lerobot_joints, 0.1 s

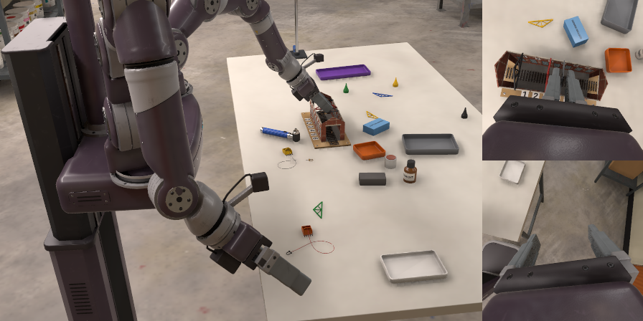R joints 70 19 19 129 90 40 -8, 302 -435 1060, 67 5 -74, 41 -85 32, 94. L joints 50 59 30 62 92 28 49, 498 553 887, 65 5 -76, 7 -100 0, 15. Torso joints 802. Base. Camera 272 -1141 1660, -3 87 -49, 100 0 -6
{"right_j1.pos": 70.5, "right_j2.pos": 18.9, "right_j3.pos": 18.8, "right_j4.pos": 128.7, "right_j5.pos": 89.9, "right_j6.pos": 40.5, "right_j7.pos": -7.9, "right_grip.pos": 100, "left_j1.pos": 50.5, "left_j2.pos": 58.8, "left_j3.pos": 30.1, "left_j4.pos": 61.6, "left_j5.pos": 91.8, "left_j6.pos": 28.1, "left_j7.pos": 49.5, "left_grip.pos": 16, "t1.pos": 802.2, "forward.pos": 0.0, "left.pos": 0.0, "turn_left.pos": 0.0}

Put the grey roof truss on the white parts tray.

{"right_j1.pos": 70.5, "right_j2.pos": 18.9, "right_j3.pos": 18.8, "right_j4.pos": 128.7, "right_j5.pos": 89.9, "right_j6.pos": 40.4, "right_j7.pos": -7.9, "right_grip.pos": 100, "left_j1.pos": 50.5, "left_j2.pos": 58.9, "left_j3.pos": 29.9, "left_j4.pos": 61.6, "left_j5.pos": 91.4, "left_j6.pos": 28.2, "left_j7.pos": 49.7, "left_grip.pos": 16, "t1.pos": 802.2, "forward.pos": 0.0, "left.pos": -0.1, "turn_left.pos": 0.0}
